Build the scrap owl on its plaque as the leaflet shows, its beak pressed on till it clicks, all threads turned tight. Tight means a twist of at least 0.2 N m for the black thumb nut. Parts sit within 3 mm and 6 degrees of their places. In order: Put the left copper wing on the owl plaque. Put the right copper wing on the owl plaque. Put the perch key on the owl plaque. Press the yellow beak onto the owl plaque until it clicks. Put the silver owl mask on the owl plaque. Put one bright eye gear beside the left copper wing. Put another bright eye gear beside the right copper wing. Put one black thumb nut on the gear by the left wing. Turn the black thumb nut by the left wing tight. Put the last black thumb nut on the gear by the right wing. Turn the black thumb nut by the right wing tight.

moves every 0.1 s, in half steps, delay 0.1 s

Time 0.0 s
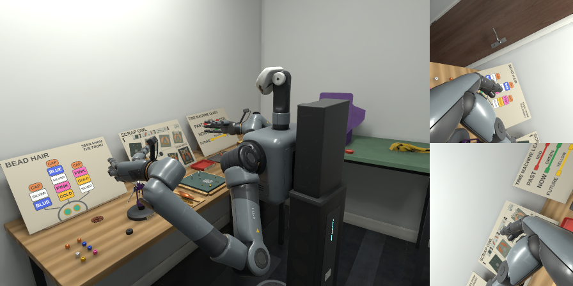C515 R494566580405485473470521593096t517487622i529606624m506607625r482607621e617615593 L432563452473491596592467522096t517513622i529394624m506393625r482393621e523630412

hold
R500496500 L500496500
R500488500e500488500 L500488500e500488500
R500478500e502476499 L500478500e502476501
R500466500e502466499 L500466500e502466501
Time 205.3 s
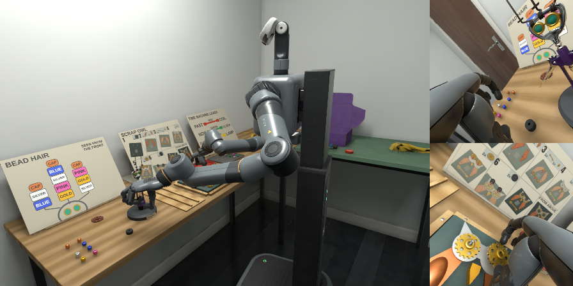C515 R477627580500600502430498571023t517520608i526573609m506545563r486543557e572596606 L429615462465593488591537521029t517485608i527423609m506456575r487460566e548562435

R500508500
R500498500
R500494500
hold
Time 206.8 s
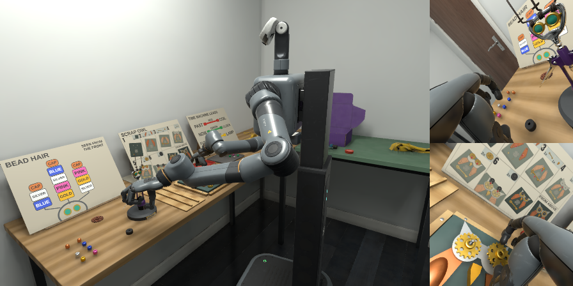C515 R477628580498600501430498572023t517520608i526573609m506545563r486543557e573596606 L429615462465593488591537521029t517485608i527423609m506456575r487460566e548562435

R500510500
R500510500
R500500500
hold
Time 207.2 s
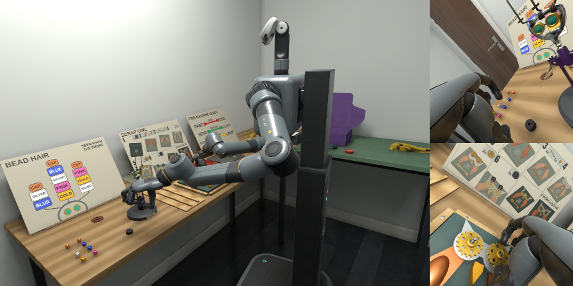C515 R477630580498600501430498572023t517520608i526573609m506545563r486543557e573596606 L429615462465593488591537521029t517485608i527423609m506456575r487460566e548562435

hold
hold
hold
hold
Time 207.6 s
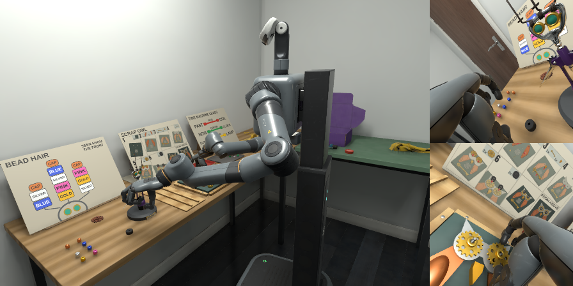C515 R477630580498600501430498572023t517520608i526573609m506545563r486543557e573596606 L429615462465593488591537521029t517485608i527423609m506456575r487460566e548562435

hold
Rt501504499i500496499
Rt500499500i500501500
hold
Rt500498500i500502500
Rt500496500i500504500m500499503r500499502
Rm500499507r500498506
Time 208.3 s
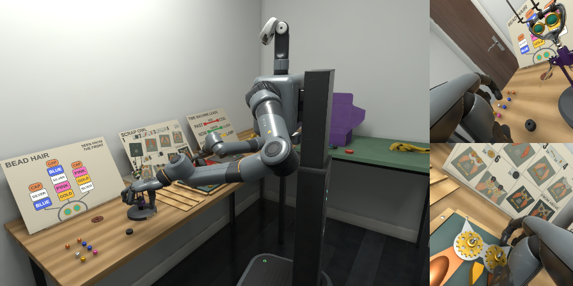C515 R477630580498600501430498572024t517519608i526574609m506545563r486543557e573596606 L429615462465593488591537521029t517485608i527423609m506456575r487460566e548562435

Rm500498507r500497507
Rm500499507r500498506
Rm500500505r500500505
hold
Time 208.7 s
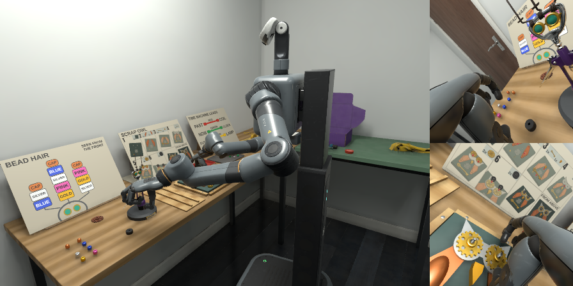C515 R477630580498600501430498572028t517515608i527577609m506543571r487540563e573596606 L429615462465593488591537521029t517485608i527423609m506456575r487460566e548562435

Rm500501502
Rr500500501
hold
Lt500500502i500498503m500500502
Lt500505509i501491511m500498516
Lt500515514i501480515m500484536
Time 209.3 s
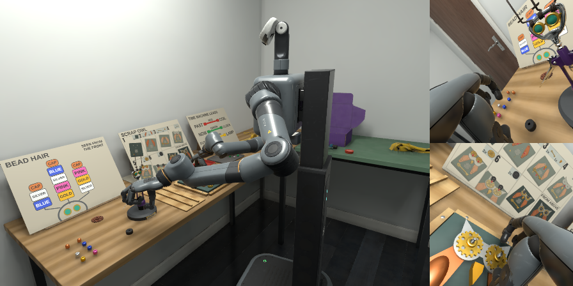C515 R477630580498600501430498572028t517515608i527577609m506544574r487540567e573596606 L429615462465593488591537521029t517485608i527423610m506456575r487460566e548562435

Lt500523512i502475510m500453546
Lt500523506i501484504m500441534
Lm500456514
Li500497499m500474501
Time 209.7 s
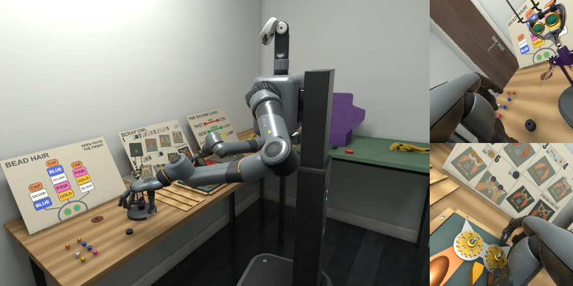C515 R477630580498600501430498572028t517515608i527577609m506544574r487540567e573596606 L429615462465593488591537521082t517506623i529397624m506419623r487460566e548562435

hold
hold
Li500499500
hold
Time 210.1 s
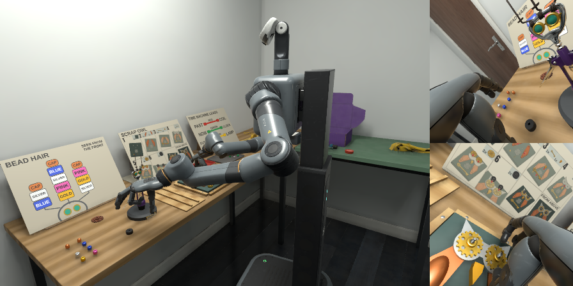C515 R477630580498600501430498572028t517515608i527577609m506544574r487540567e573596606 L429615462465593488591537521096t517513622i529394623m506393624r487460566e548562435

R500498500 Lt500493501i499505501m500502500
R500482500 L486496502502500493500t500487501i499512501m500508500
R501460502500498500500 L470494503506500484500t500483501i499511501m500512500
R503450510503482510500 L468504504507500481500t500486500i499512500m500512500
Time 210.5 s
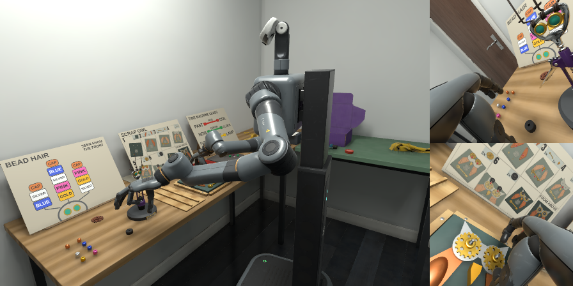C515 R477627580498600501430498572028t517515608i527577609m506544574r487540567e573596606 L427614462469594490592533522087t517504623i528402625m506397624r487460566e546561435

R506448521507462523500 L475518501505500482500t500486500i499513500m500512500
R517454541511448528500 L484518503504500484500t500487500i499512500m500512500
R523464562512440526500e577474623 L490512503503500489500t500487500i499512500m500512500
R525476574513434517500e576452634 L492512502503500491500t500495500i499511500m500512500
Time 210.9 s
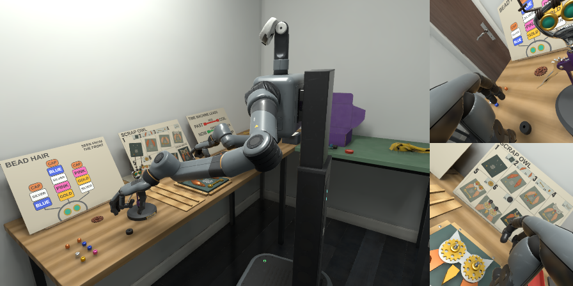C515 R479616587481598504414481547028t517515608i527577609m506544574r487540567e581596619 L422618463481598494595520523056t517487623i527417625m506413624r487460566e535556433

R522486581514432506500e569430632 L490514501503500491500t500497500i500505500m500512500
R520492586515432500500e557408627 L490514501503500491500t500498500i500505500m500505500
R520494586516432497500e545386620 L495516497502500491500m500505500
R522494587518430497500 L498514499502500491500t500502500i500501500m500501500
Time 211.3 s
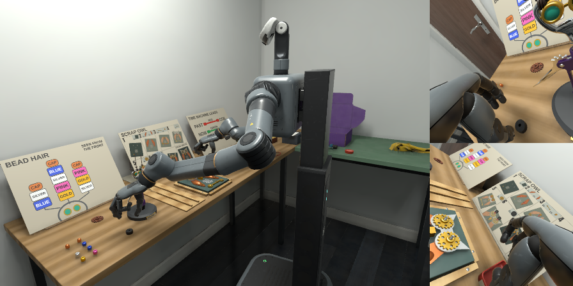C515 R484613604474597505403475495028t517515608i527577609m506544574r487540567e595581647 L420621463488599496596512523041t517482623i526425625m506424624r487460566e530555434

R522494587518430497500 L500514500503500491500t500496500i500502500m500504500
R521494582515438495500 L498518501503500491500t500499500i500501500m500501500
R518492574514446498500 L496522499503500489500t500494500i500503500m500502500
R515492569516450499500 L495522497503500489500t500500501i500499500m500499500
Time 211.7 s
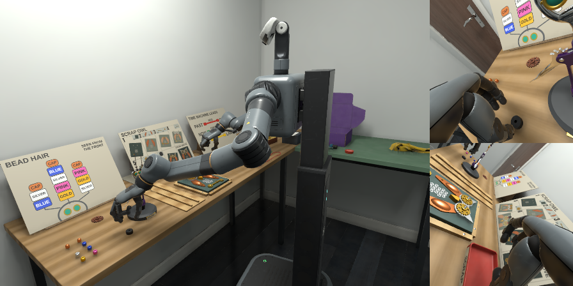C515 R489612621474596505418481446028t517515608i527577609m506544574r487540567e599551667 L420625463496600498597505524036t517480623i526427625m506427624r487460566e526554434

R513494565521454500500 L498518499t500501500i500499500e488496502
R514494561524458503500 L500514500t500502500
R517494557527460506500 L501512502
R519496555531460507500 L502514501
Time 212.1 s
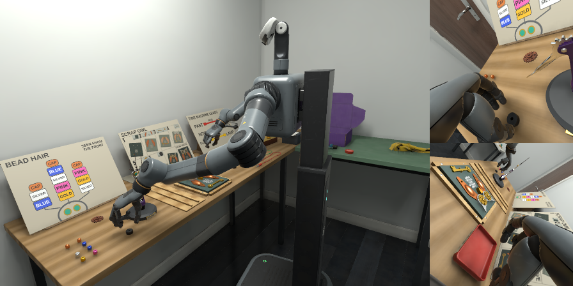C515 R492611634468594512442490419028t517515608i527577609m506544574r487540567e594526672 L420629463500600499597501524037t517480624i526426625m506426624r487460566e523554435

R515498550527466506500 L502512499
R512498547513482502500 L500506500
R509496537504494501500
R506500519
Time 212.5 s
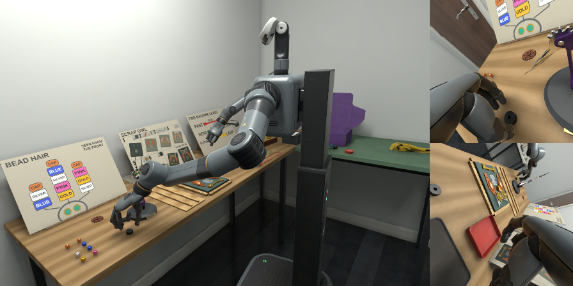C515 R495611645461590519459501409028t517515608i527577609m506544574r487540567e596520671 L420631463500600499597501524037t517480624i526426625m506426624r487460566e523555435

R502500506
hold
hold
hold
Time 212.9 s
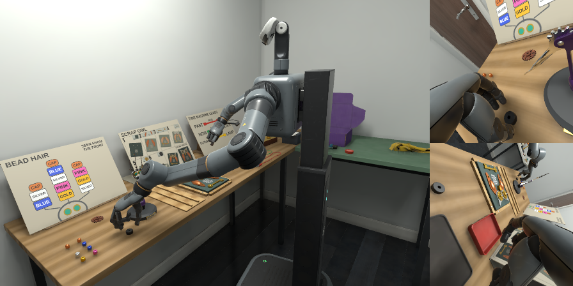C515 R495611647461590519459502409028t517515608i527577609m506544574r487540567e597519671 L420631463499600499597501524037t517480624i526426625m506426624r487460566e523555435

hold
L502498499
hold
R500500500
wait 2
L500502500
